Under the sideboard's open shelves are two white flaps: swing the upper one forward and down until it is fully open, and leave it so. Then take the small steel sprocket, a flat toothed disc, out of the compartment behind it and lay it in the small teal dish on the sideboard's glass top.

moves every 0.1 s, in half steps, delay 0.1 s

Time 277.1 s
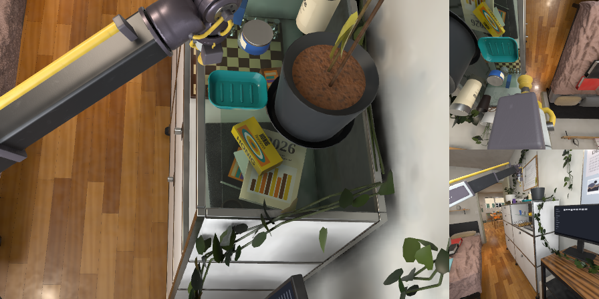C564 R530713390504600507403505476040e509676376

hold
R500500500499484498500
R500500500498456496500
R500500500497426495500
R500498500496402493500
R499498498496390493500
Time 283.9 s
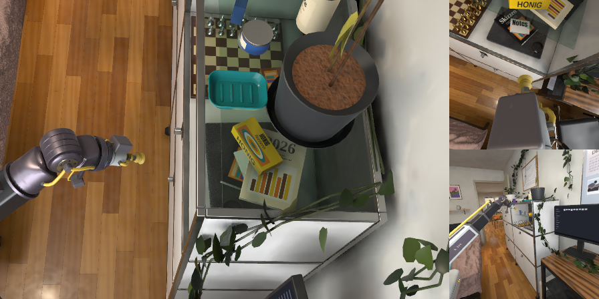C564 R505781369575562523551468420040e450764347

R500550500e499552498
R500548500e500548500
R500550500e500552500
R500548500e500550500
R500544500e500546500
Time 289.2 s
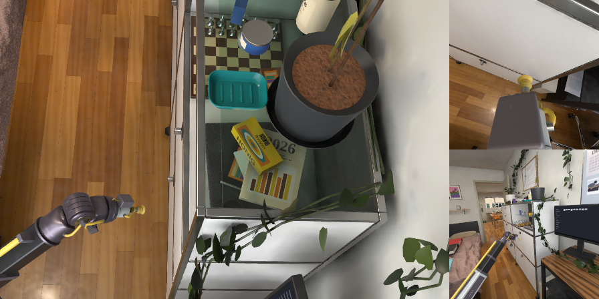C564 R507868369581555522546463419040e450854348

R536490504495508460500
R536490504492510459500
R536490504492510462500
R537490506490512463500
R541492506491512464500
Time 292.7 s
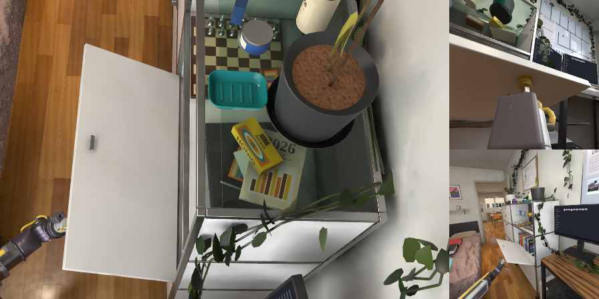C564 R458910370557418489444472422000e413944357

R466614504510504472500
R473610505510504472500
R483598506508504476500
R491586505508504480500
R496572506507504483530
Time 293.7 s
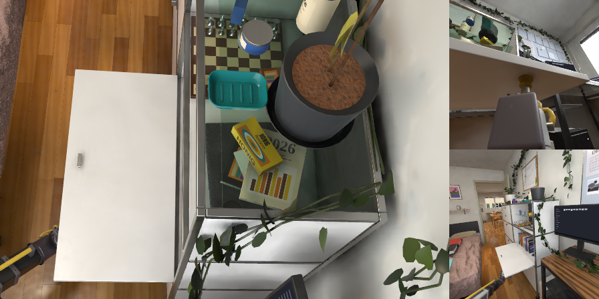C564 R450947370527406480438499422040e421983364

hold
hold
R500500500
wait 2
R488514495502500504500
R474526489506502508500
R454522481511504517500
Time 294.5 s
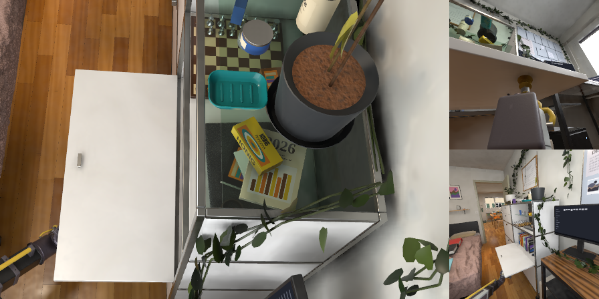C564 R450947370528406479438499422040e420983364

R440504475515508524500
R439480469518510531500
R447460467522510534500
R469444466523510536500
R492438471522510534500
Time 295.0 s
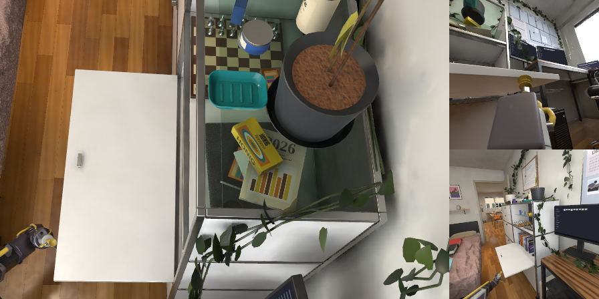C564 R437947364544417465433496426040e401977362

R515436472521508536500
R528440476521506536500
R539444480519506537500
R544450484519504537500
R541458488519502537500
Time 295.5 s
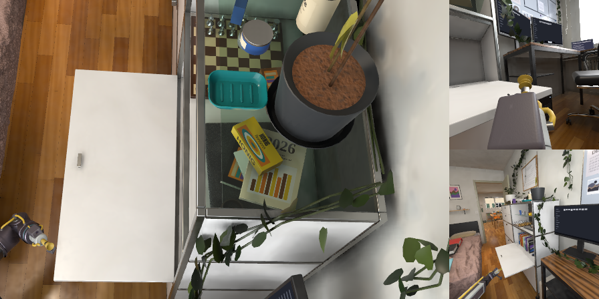C564 R440932357563442449431488429040e395955362

R537464492519500537500
R528472497519498537500
R522476500519496537500
R520482503517494538500
R522484507517494538500
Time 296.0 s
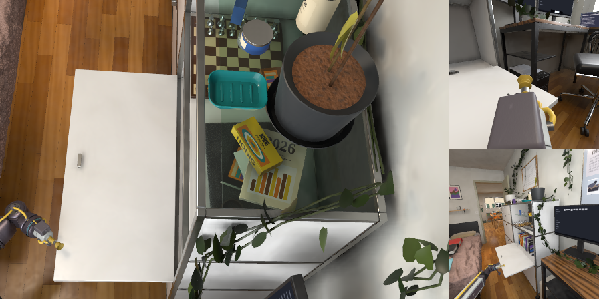C564 R448924356577473442436478426040e397937364

R523484510519494537500
R527486513519494537500
R535486516519492537500
R543486518521492536500
R555486519521494536500
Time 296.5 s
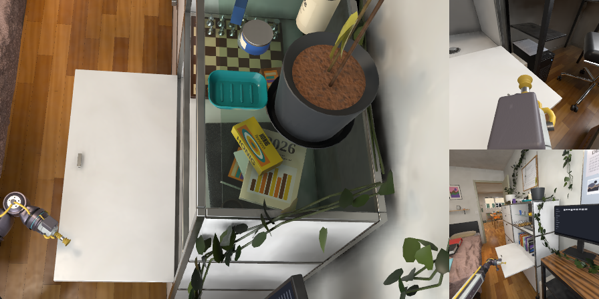C564 R455920358583508445449472419040e400920365

R563488522521496536500
R575494522521496536500
R583498525523494536500
R592506525523494536500
R597510527523494536500
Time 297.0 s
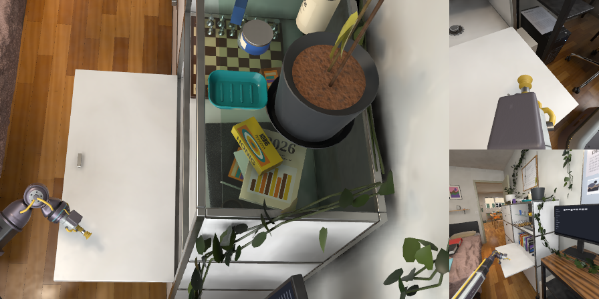C564 R471918364578542453461474412040e417904368

R603516526523496536500
R608520526523496536500
R610522526523496536500
R613522527523494536500
R614520529524494537500
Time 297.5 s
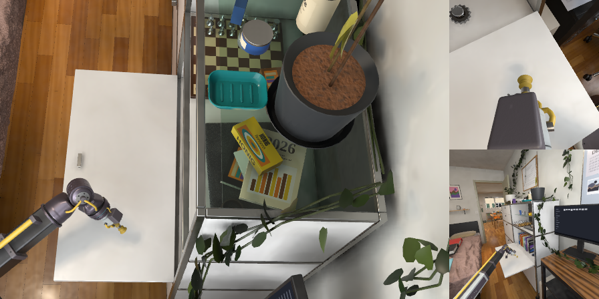C564 R496922370562571466471481406040e447895371

R612520530523496536500
R609518529523496536500
R607516528523496536500
R607512528523496536500
R605514529523496536500
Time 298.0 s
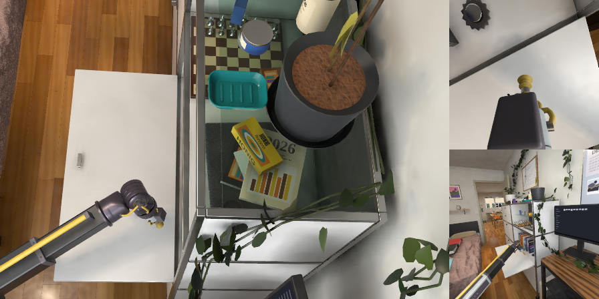C564 R522927377538591484479492403040e484889372

R603514530522496534500
R601514531521494532500
R595512528518496527500
R583510525514496522500
R565506521509498518500
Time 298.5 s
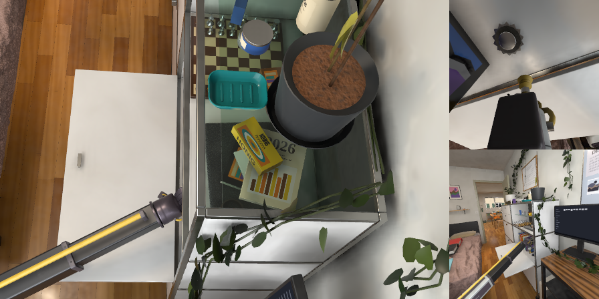C564 R547930384512599502483504401040e520888373

R548504518506498512500
R528502510504500507500
R511502503
hold
R500500500500500500500
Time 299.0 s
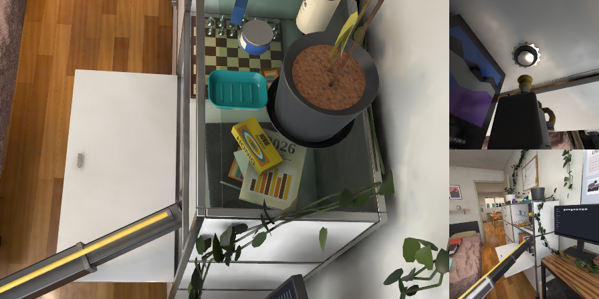C564 R558931388502600507484507402040e534888374

hold
R502510499496496500500
R505530497491490500500
R508550498489488501500
R509558500491488505500
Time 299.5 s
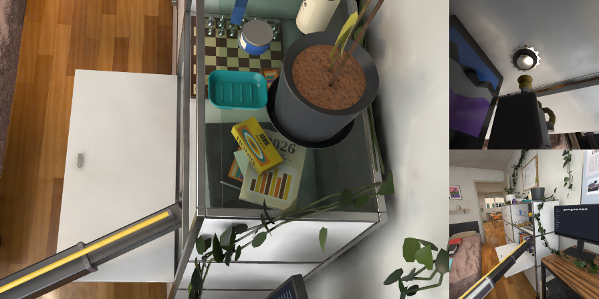C564 R558935388502600503488504401040e535890375

R506554499493492504460
R504544498
R500526500
R500512500
hold
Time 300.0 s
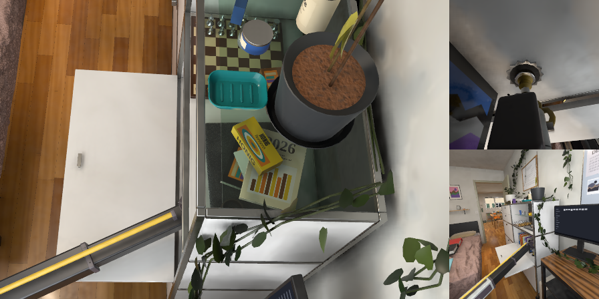C564 R559944387500600500492500400000e537900377

hold
hold
hold
R495490498502502499500
R488476495504506495500
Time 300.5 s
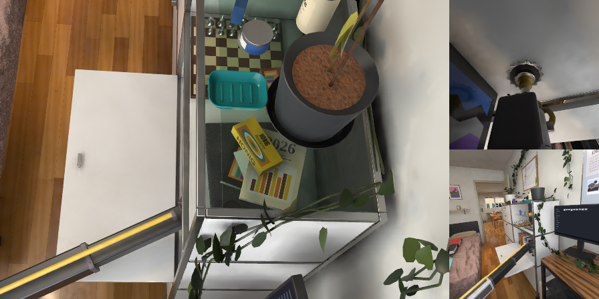C564 R559945387500600500492500400000e537900377

R473460491507510487500
R458454488510512479500
R439446491513512473500
R430444495517514471500
R427438506518514470500
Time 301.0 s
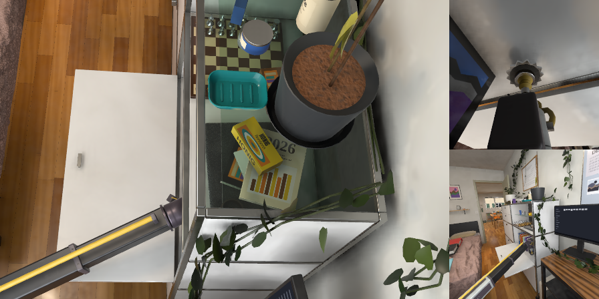C564 R550935385515599507485509402000e524893372

R426434513520514469500
R426428518521514471500
R426424518523516470500
R430422516524516472500
R428420512524514472500
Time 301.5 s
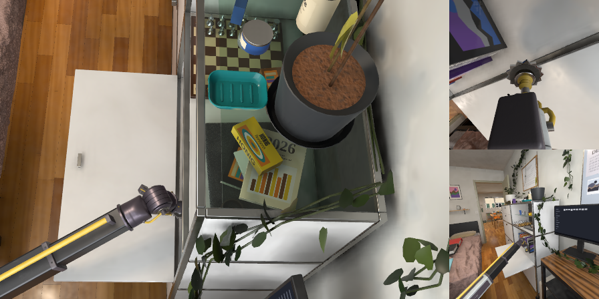C564 R532918389540589520477531408000e495883368

R432422508525514474500
R433424510523512475500
R442430510522512477500
R451438510519510481500
R459452508517508485500
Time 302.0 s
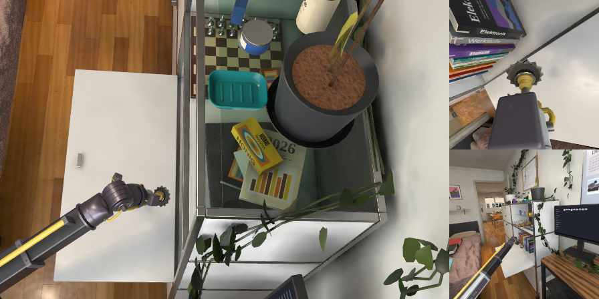C564 R517900391560574530476553418000e470874364

R466460504513506486500
R479476502
R492490502
hold
hold
hold
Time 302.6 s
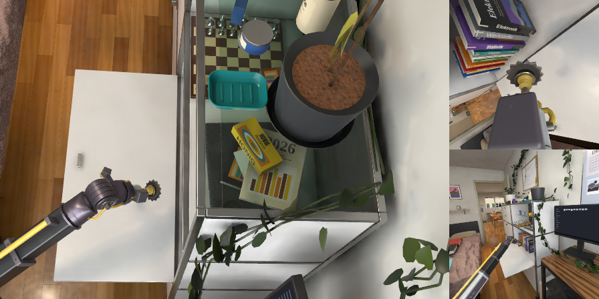C564 R511893392566567533478560423000e460871363

R500494500
R500486500e501488502
R500478500e500478500
R500472500e500472500
R500466500e500466500
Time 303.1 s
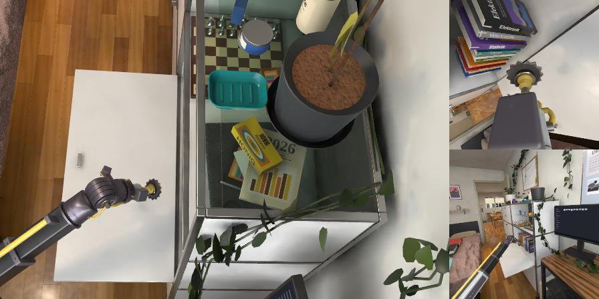C564 R511890392566567533478560423000e460868363

R500458500e500458500
R500450500e500450500
R500446500e500446500
R500440500e500442500
R500450500e500450500
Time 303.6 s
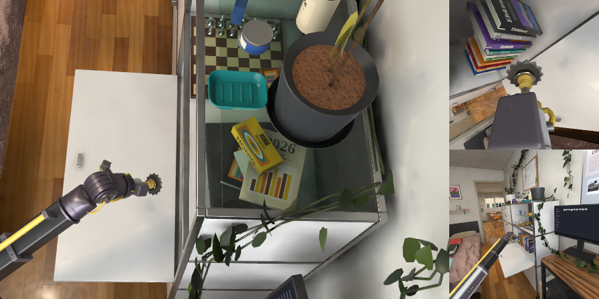C564 R511879392566567533478560423000e460858363

R500454500e500454500
R500452500e498452501
R500456500e500456500
R500458500e500458500
R500456500e499454498
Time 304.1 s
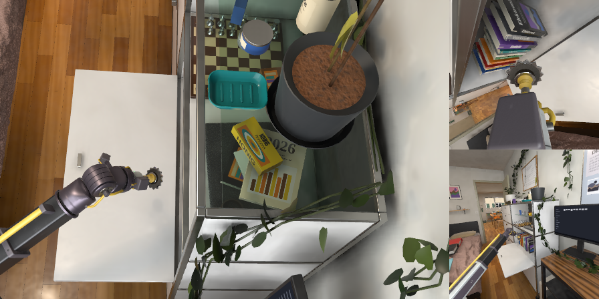C564 R511867392566567533478560423000e460846363

R500450500e500450500
R500450500e500450500
R500448500e500448500
R500448500e498448501
R500454500e500454500
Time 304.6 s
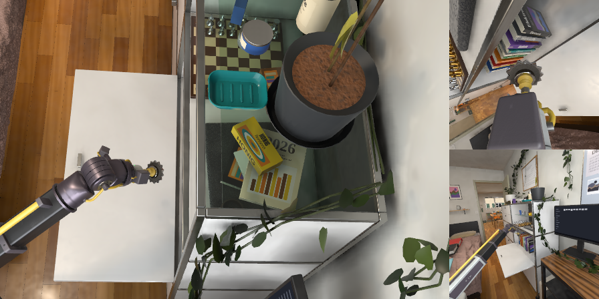C564 R511855392566567533478560423000e460834363

R500458500e500458500
R499458498e499458498
R499456498e498458501
R500458500e500458500
R500458500e500458500
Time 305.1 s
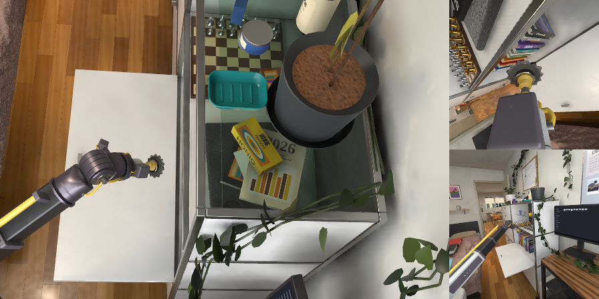C564 R511845392566567533478560423000e460824363

R500458500e500458500
R500456500e500456500
R500456500e500456500
R500456500e500456500
R500456500e500456500
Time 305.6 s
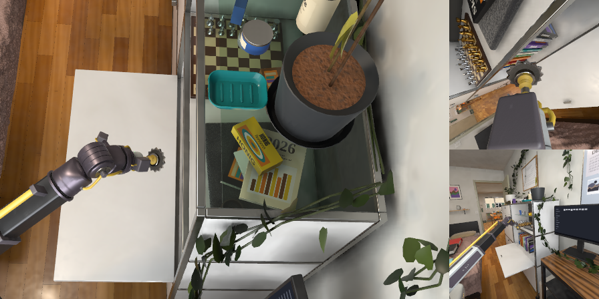C564 R511835392566567533478560423000e460813363

R500452500e500452500
R500452500e500452500
R500450500e500450500
R500446500e500446500
R500448500e500448500
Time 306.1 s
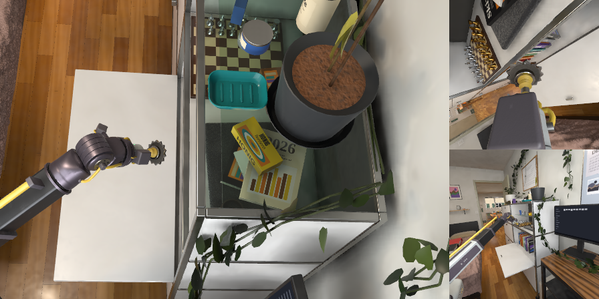C564 R511823392566567533478560423000e460802363

R500448500e500448500
R500450500e500450500
R500448500e500448500
R500446500e500446500
R500448500e500448500
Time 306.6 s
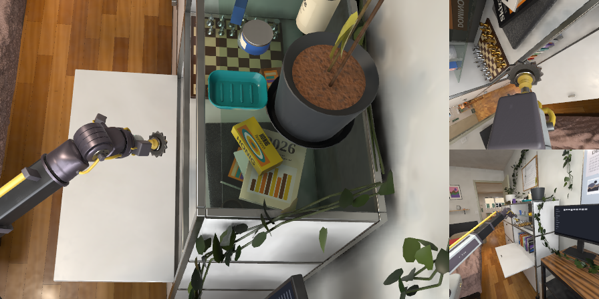C564 R511810392566567533478560423000e460789363

R500450500e500450500
R500450500e500450500
R500452500e500452500
R500458500e500458500
R500466500e498464501
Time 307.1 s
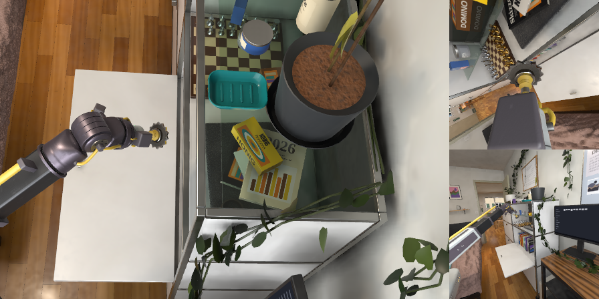C564 R511798392566567533478560423000e460777363

R500472500e500472500
R500480500
R500488500e500488500
hold
hold
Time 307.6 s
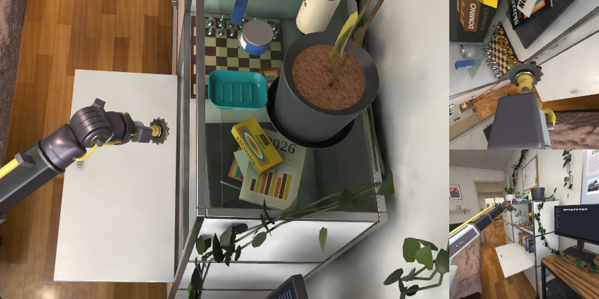C564 R511793392566567533478560423000e460771363

hold
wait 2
R500492500e500492500
R500480500e500480500
R499464498e500464500
R499450498e500450500
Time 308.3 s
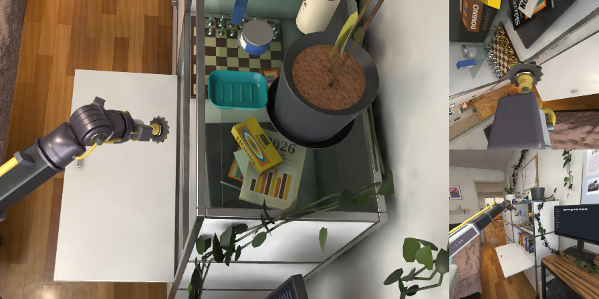C564 R511791392566567533478560423000e460769363

R500440500e500440500
R500438500e501438502
R500444500e500444500
R500446500e498446501
R500452500e500452500
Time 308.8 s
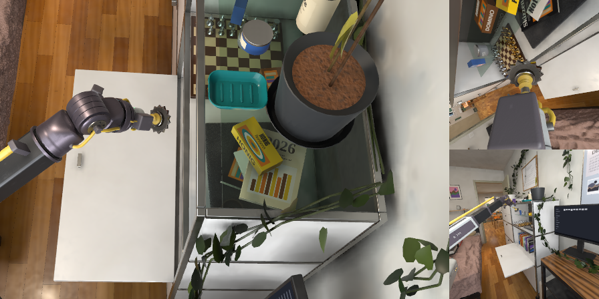C564 R511777392566567533478560423000e460756363

R500452500e500452500
R500458500e500458500
R500470500e498468501
hold
R500496500
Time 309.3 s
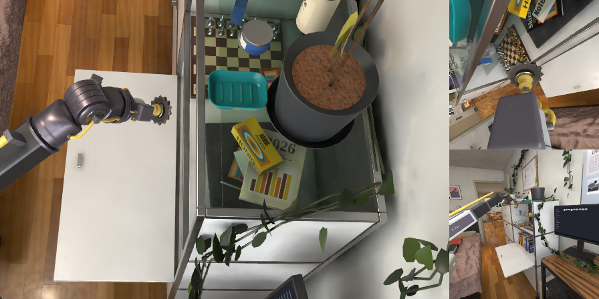C564 R511768392566567533478560423000e460746363

hold
hold
hold
R503482501499504507500
R505464502497508513500
R511442503495512521500
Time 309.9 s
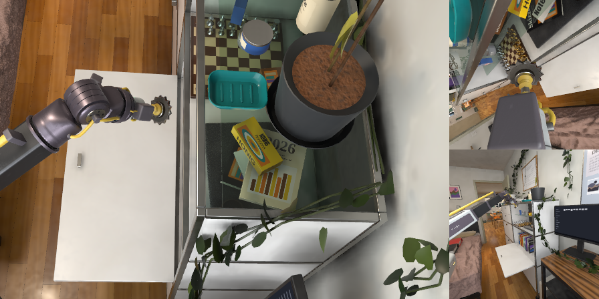C564 R511767392566568533476560423000e460744364

R514430506495514525500
R526422507493514530500
R535422507493516530500
R551426507492516533500
R563436508492516533500
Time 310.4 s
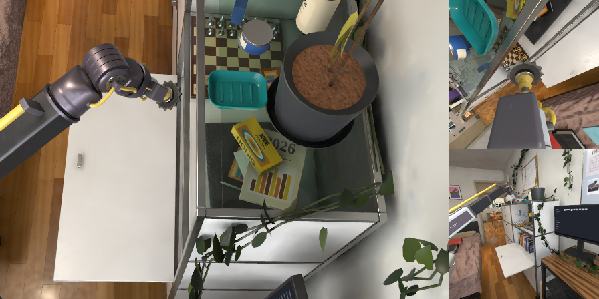C564 R516751393553582523456549425000e472723370

R578448507492516533500
R585462508494518532500
R583476509494516532500
R579488509495514530500
R569498507497512524500
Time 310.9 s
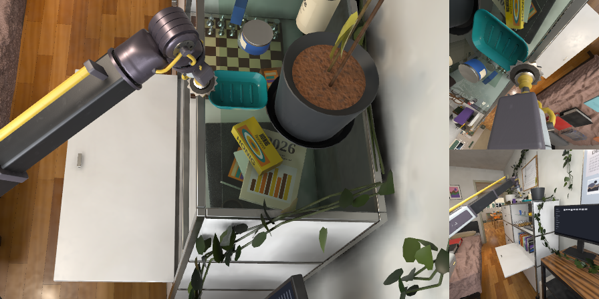C564 R533739395531594512435530430000e500706379

R559502506499510521500
R546504506499508516500
R538502503497506513500
R521502501499504507500
hold
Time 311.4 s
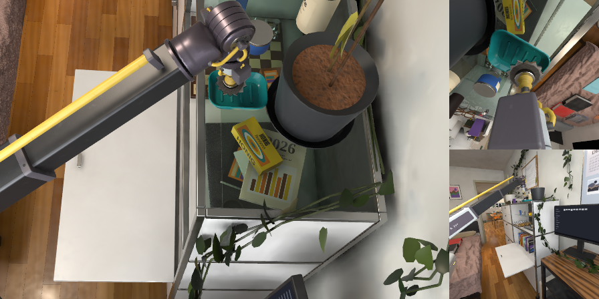C564 R547739397515599508426517435000e520703382

R500500500
hold
hold
R506510504496500506500
R514522506492500511500
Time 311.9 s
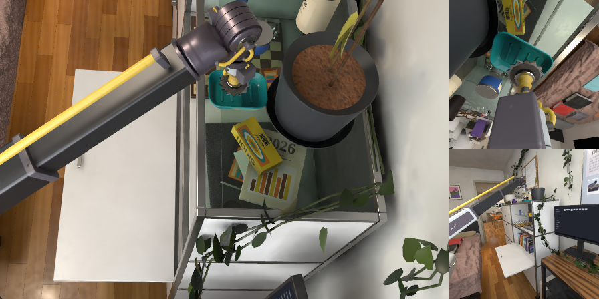C564 R548740397514599508425515436000e522703382

R521538510490500516500
R519544511490500516500
R513542507493500513500
R509538504495500507500
R503530501497500504500
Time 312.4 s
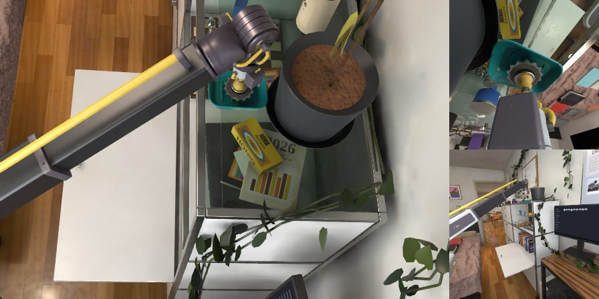C564 R552749399502600501424502435000e530710387

R500522500499500503500
hold
hold
R502502499
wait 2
R500502500500500500530
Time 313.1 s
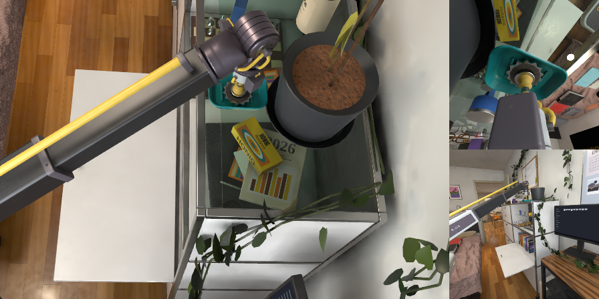C564 R552752399501600500424501435000e532714388

hold
hold
hold
hold
hold
R499492498501500497500
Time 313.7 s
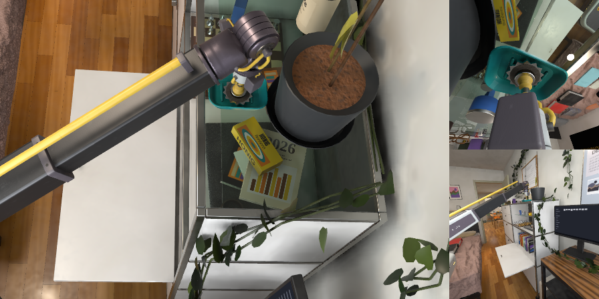C564 R552753399501600500424501435040e532714388

R495476496504500494500
R486462491507500487500
R475454486511500481500
R464458483514500475500
R457468477516500469500
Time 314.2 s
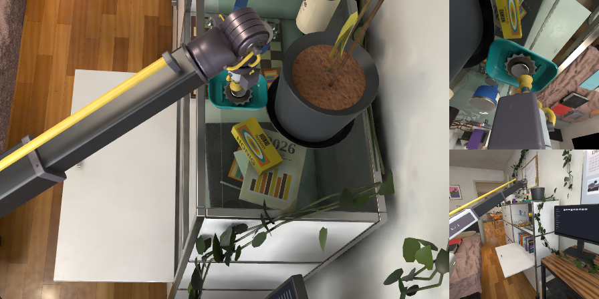C564 R549746397510599505424511435040e526709385

R450476474518500466500
R447480471518500466500
R447482471518500466500
R450484472518500466500
R452486473518500468500
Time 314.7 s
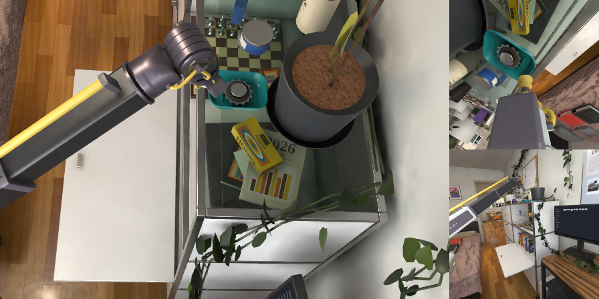C564 R537740391537591519432540439040e503708372

R456488475517500471500
R462488479514500475500
R468490482511500478500
R478492489508500485500
R490496494
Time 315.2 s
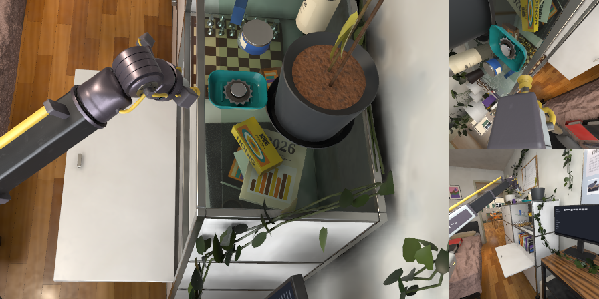C564 R528737386555578530443561445040e483712362

hold
hold
hold
hold
hold
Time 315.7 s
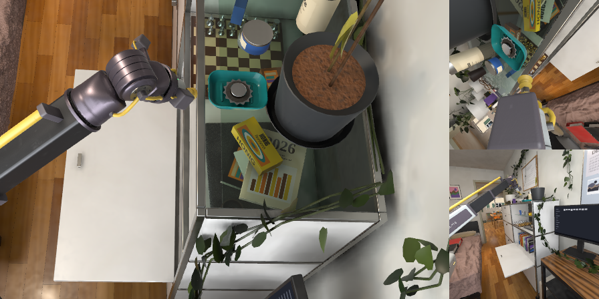C564 R527737385556577531444563446040e481713360

hold
hold
hold
hold
hold
